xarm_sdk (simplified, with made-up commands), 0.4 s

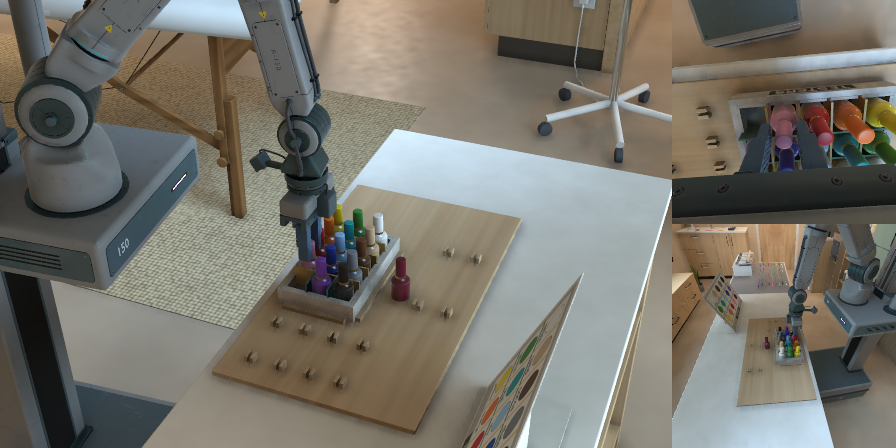R 415 103 87, 0 0 -100, 10 100 0, 27. Base. Camera 897 -1148 1043, -27 78 -56, 95 31 -3
arm.set_servo_cartesian([415.0, 103.4, 87.4, -179.9, -0.2, 174.4])
arm.set_gripper_position(206)
base.move(0.0, 0.0, 0.0)

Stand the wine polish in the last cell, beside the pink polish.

arm.set_servo_cartesian([415.4, 103.3, 101.5, -180.0, -0.1, 174.4])
base.move(-0.1, 0.0, 0.0)
